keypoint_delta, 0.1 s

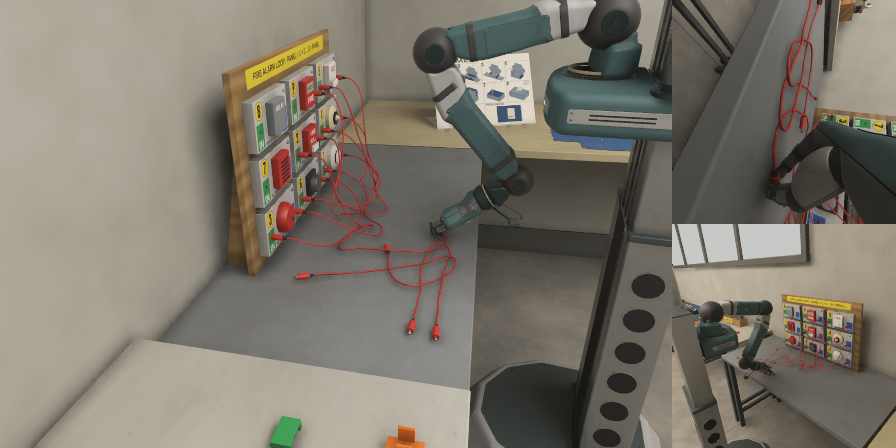R 238 628 1200, -40 67 62, -83 3 -55, 2, tips 15 34 125, 16 58 126, 7 44 68. Base. Camera 1442, -2 45 89, 100 4 0

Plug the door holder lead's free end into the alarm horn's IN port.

R499483499497500498504500503t502507498i501493498m500500497 B500500500
